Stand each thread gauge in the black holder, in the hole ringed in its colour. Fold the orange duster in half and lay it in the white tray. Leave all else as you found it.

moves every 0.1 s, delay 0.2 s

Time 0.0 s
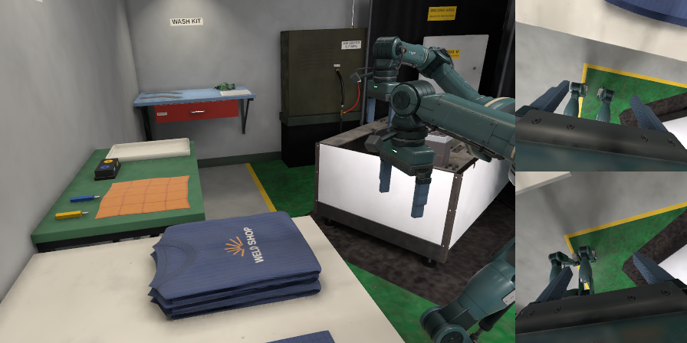C522 R590568502499600500482500598110e647528550 L573587413501600499482501598110e615548353

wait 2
R501500502500501500500
R501501504499502500500
R502502506498504500500
R502503508497505500500e508508507
R503504509496506501500e510509508
R504505510495507500500e510513510
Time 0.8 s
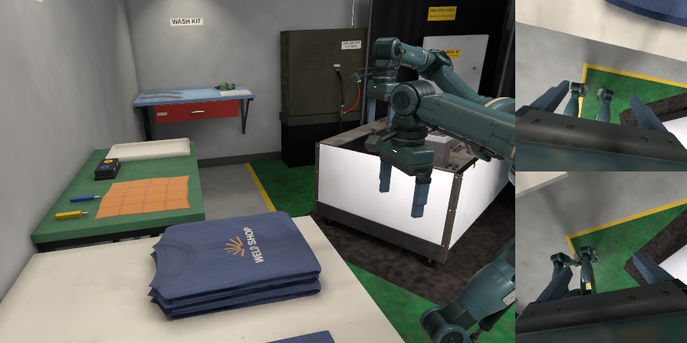C522 R591569504499600497487503599110e649530552 L573587413501600499482501598110e615548353

R504507511495507500500e509517510
R504509511494508500500e509521511
R505510509493508499500e508522511
R505512506493507498500e506524511
R504515503492507498500e502527509
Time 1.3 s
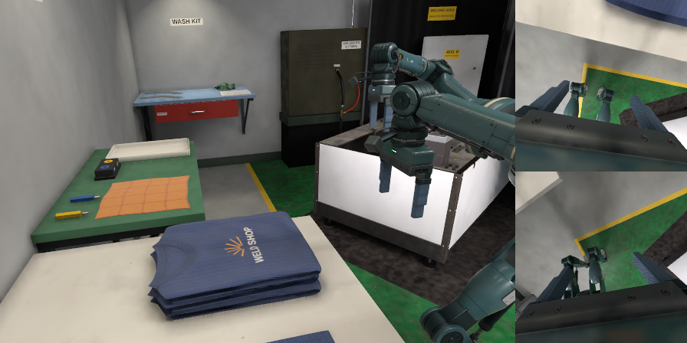C522 R593573510498599486502514599110e654541558 L573587413501600499482501598110e615548353

R502516499491506498500e501530509
R502516495491505498500e497532507
R501516490492504497500e493531505
R499516485492502496500e488530503
R498515480493500496500e483530500
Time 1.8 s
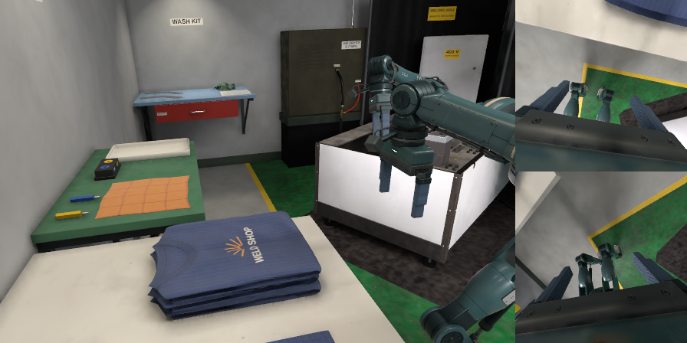C522 R595581509500595470514530594110e653557563 L573588413501600499482501598110e615548353

R498513476494498497500e480530498
R498511472495497497500e475526495 Le500499501
R498507468496496498500e473520493
R498505462498494498500e465517489
R499503463500493498500e463510485
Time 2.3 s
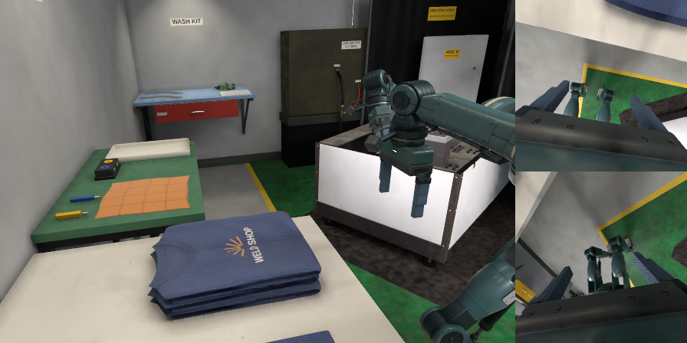C522 R594588496507591459513540591110e642572561 L573588413501600499482501598110e615548353

R501501466502493499500e467503485
R502500467503493500500e468499484
R503499469505493501500e470494484
R504498472506493502500e470490480
R505497474507493503500e472486480
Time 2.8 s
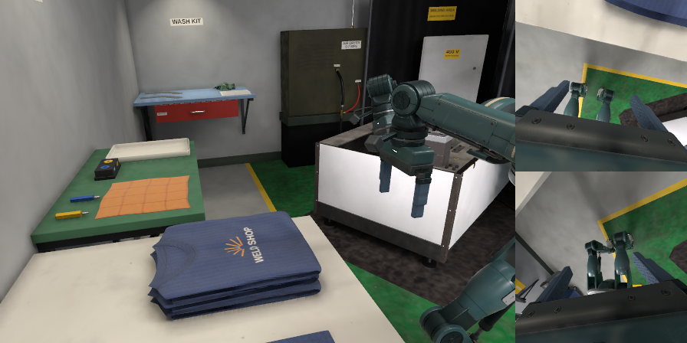C522 R595589477514593465501535594110e623573551 L573588413501600499482501598110e615548353

R505498477508494504500e476482481 Le500500500
R505497480509495504500e479479481
R505497484509496504500e483479483
R504498488509497505500e486480483
R503499490509498505500e488481484
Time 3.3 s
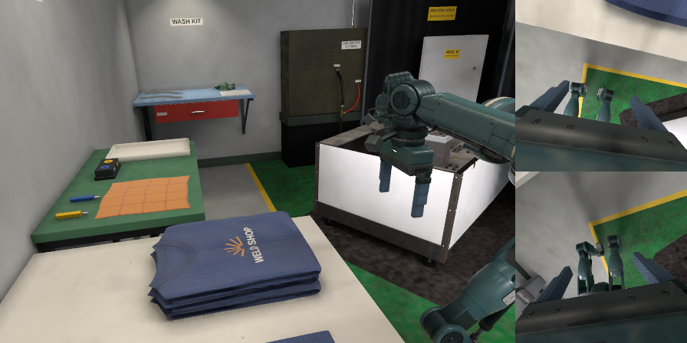C522 R598588464510598482489519598110e610563540 L573587413501600499482501598110e615548353

R503499492508498505500e492481488
R502499494507498504500e494483489
R501498496505499503500e496486491
R501499497504500503500e497489492
R501500498503500502500
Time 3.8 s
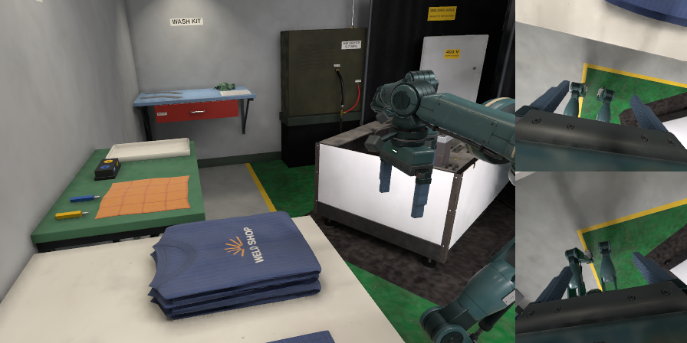C522 R599587460503600496484504599110e606553533 L573587413501600499482501598110e615548353

R500499499502499501500
hold
R500500500
hold
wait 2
B502499498
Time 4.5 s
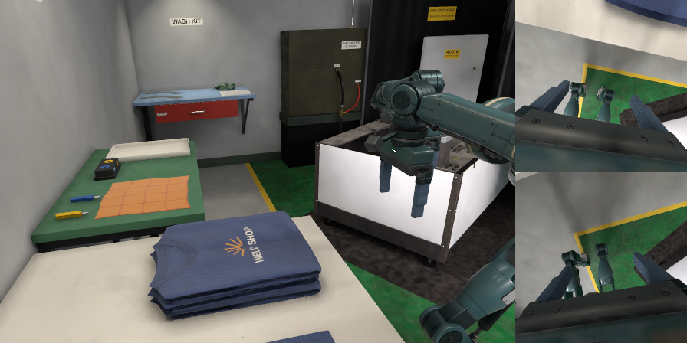C522 R600587460500600500483500599110e605552531 L573587413501600499482501598110e615548353

B505496493
B509491486
B514487480
B519483474
B523480469
B526476463
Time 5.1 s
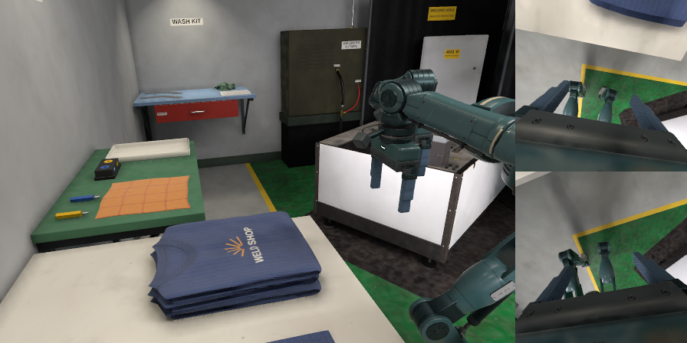C522 R596587468500600500488500599110e604552541 L567587422501600499487501599110e604548362

B529473458
B532470454
B535467450
B537465446
B538464444
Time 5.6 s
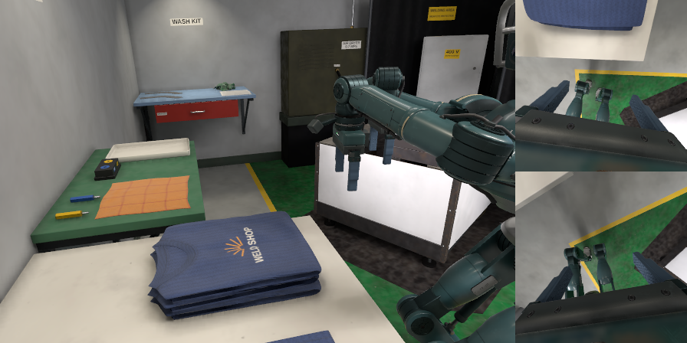C522 R584587494500600500504500600110e604552566 L548587454501600499502501600110e574548391

B540462441
B541460440
B541460439
B541460440
B542460439
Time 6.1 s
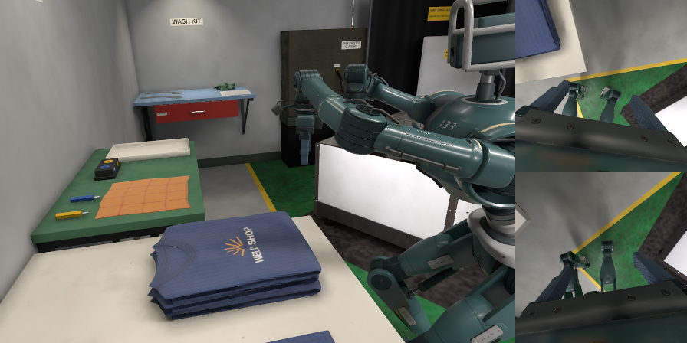C522 R576587534500600499526501596110e612552600 L532588503501600499525501597110e543548436

B540462441
R500500500501500500500 B538464444
R501499499 B537465446
B535467450
B532470453
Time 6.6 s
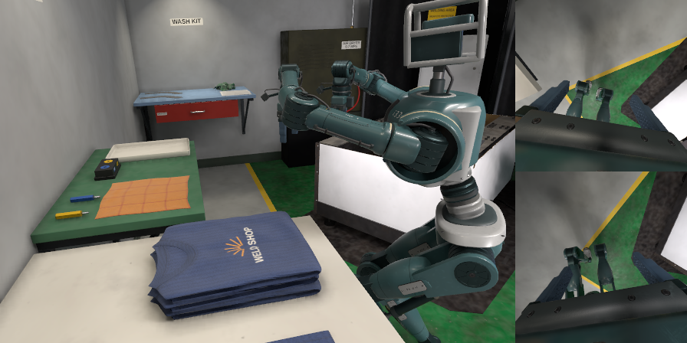C522 R577587575500600500547500588110e626552631 L527587555500600499546501589110e523548487

B529473458
B526476462
B523479468
B519483474
B514487480
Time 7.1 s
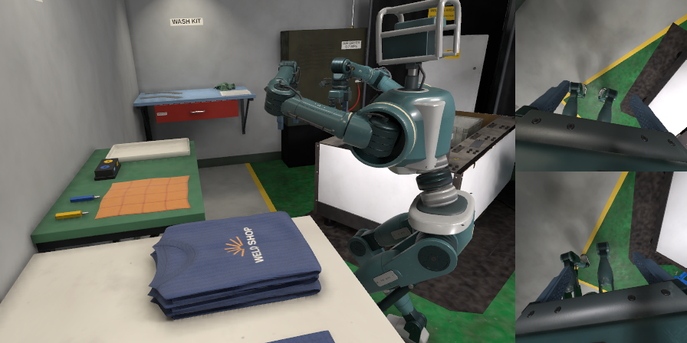C522 R584587605500600500562500579110e641552651 L531588593500600499560501580110e516548524

B510491485
B506495491
B503499498
B506501506
B514502515
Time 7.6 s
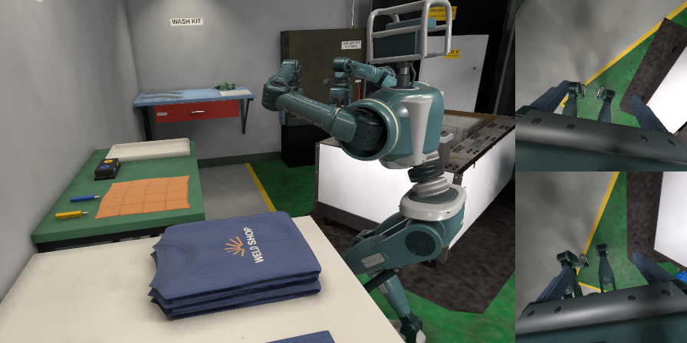C522 R588587615500600500566500575110e646552657 L534588607500600499565501576110e514548536

B523503523
B530504530
B538505537
B544506544
B550507551
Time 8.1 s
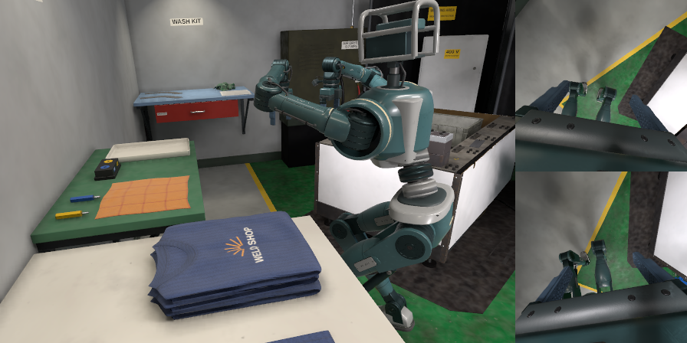C522 R571587618500600500560500580110e622552665 L519587605500600499558501581110e503548533

B555508556
B560510560
B563511563
B566511567
B568511569
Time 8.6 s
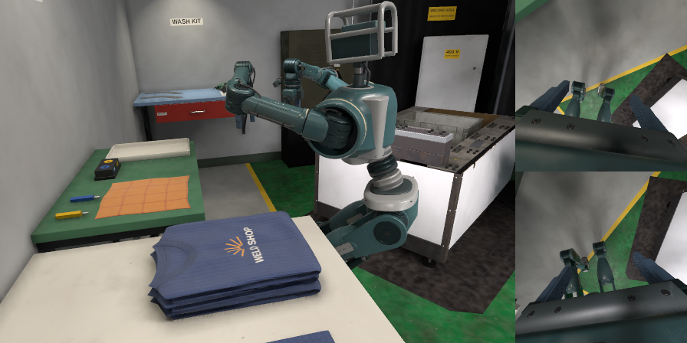C522 R527587620500600500542500591110e564552677 L479587596500600499540501592110e477548521

B567512569
B568512569
B567512568
B565511565
B561510563
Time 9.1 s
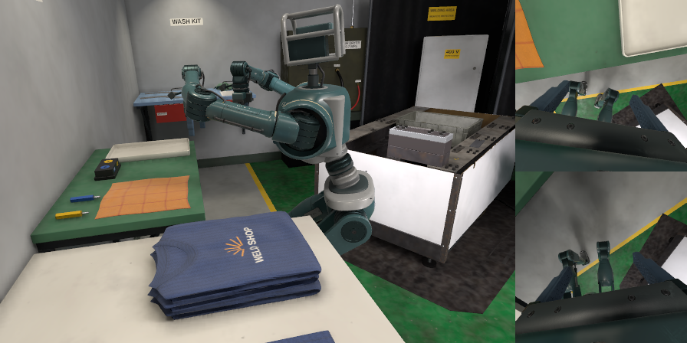C522 R472587608500600500516500599110e493552673 L432587573501600499515501599110e450548500

B558509559
B554509554
B547507548
B541506542
B534505535
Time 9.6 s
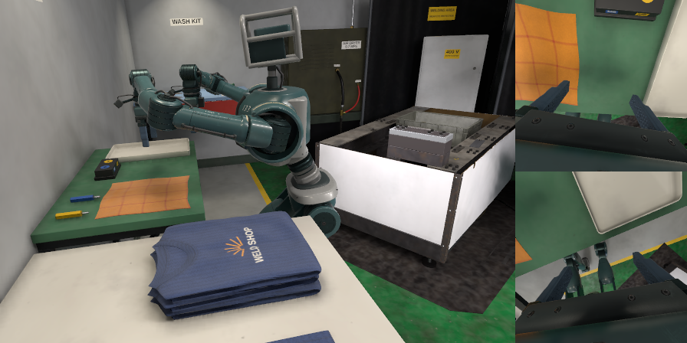C522 R429587587500600500494500600110e437552656 L398588544501600499492501600110e433548478

B527504528
B520502520
B511501511
hold
hold
